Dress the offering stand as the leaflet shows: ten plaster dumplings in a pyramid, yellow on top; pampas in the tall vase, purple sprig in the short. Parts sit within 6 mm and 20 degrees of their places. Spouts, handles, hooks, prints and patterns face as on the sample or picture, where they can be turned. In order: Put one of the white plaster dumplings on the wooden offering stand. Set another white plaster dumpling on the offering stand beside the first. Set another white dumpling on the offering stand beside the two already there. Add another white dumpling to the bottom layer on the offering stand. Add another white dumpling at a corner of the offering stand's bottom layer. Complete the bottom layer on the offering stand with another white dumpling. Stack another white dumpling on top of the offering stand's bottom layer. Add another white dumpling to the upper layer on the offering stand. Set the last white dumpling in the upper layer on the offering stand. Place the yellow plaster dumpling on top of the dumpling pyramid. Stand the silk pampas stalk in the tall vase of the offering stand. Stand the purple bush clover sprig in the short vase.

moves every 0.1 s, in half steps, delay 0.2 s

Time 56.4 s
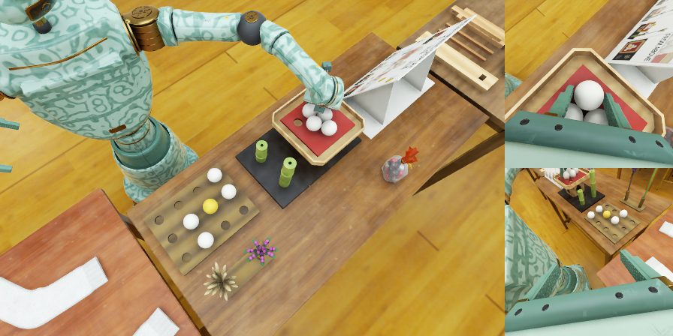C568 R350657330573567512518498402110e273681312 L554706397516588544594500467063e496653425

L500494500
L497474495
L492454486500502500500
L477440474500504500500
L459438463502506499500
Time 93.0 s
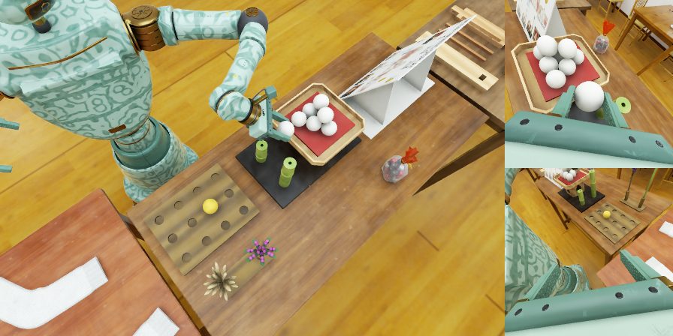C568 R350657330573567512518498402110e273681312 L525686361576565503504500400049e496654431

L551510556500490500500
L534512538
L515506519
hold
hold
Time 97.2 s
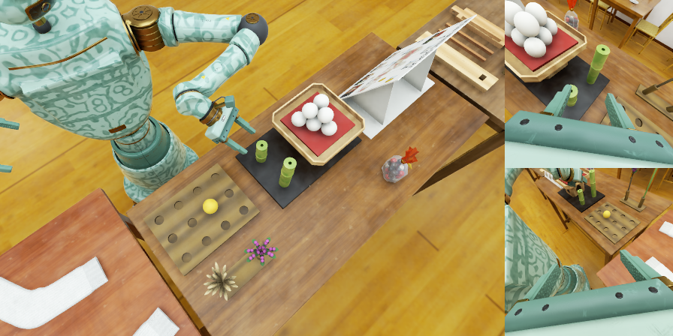C568 R350657330573567512518498402110e273681312 L494694353572564474466501406063e496656424

L414546431500538500500
L417548431500536500500
L424554432501532502500
L433558432499526503500
L450560438498518501500
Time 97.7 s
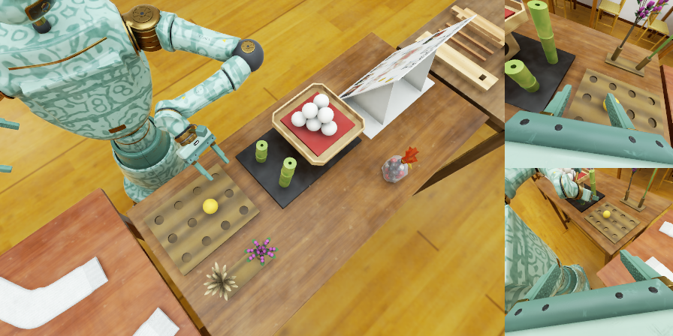C568 R350657330573567512518498402110e273681312 L469708332558564449434501425063e492663406

L473560451
L490546469500504500500
L498522488
L501504497
hold
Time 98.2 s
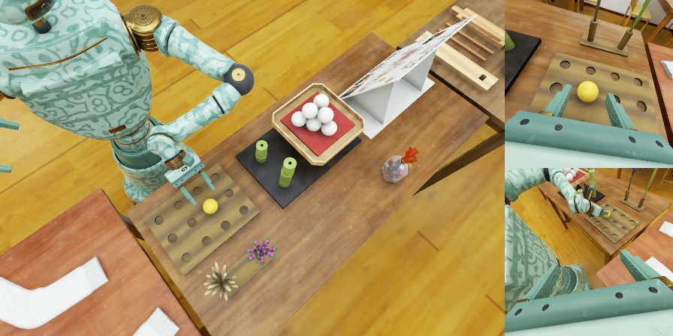C568 R350657330573567512518498402110e273681312 L458723318550564442424501435063e486672393

hold
hold
L510526490
L518550479
L518552479
L514538483
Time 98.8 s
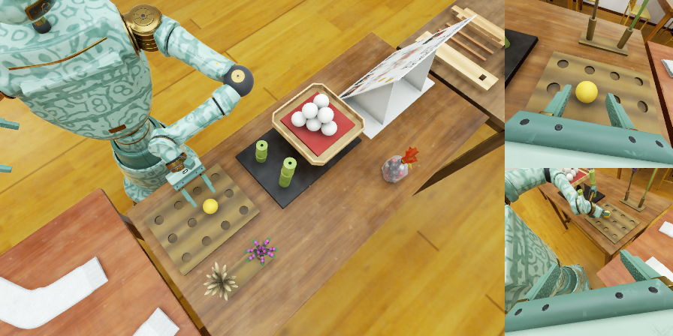C568 R350657330573567512518498402110e273681312 L459725316550564442424500435063e485673393

L508524489
L506514494
hold
hold
hold
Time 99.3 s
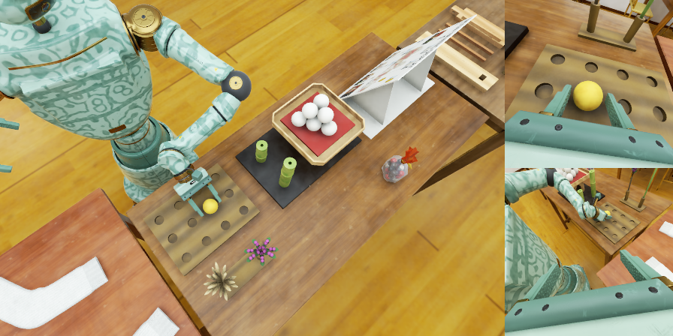C568 R350657330573567512518498402110e273681312 L462735312550564442424500435063e484677392

hold
L500500500500500500483
hold
hold
hold
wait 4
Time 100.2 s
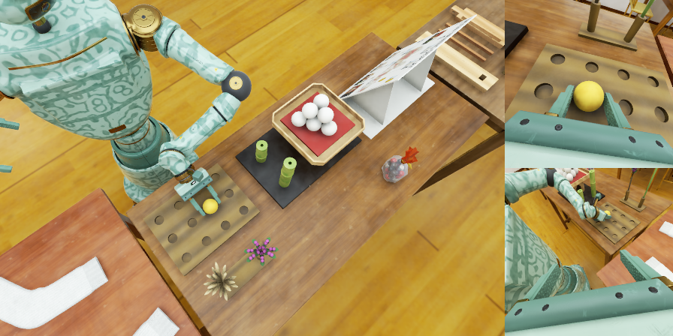C568 R350657330573567512518498402110e273681312 L462735312550564442424500435054e484677392

L498494501
L498474501
L502450504e511470503
L514430513e521456518
L527418524
L542414539
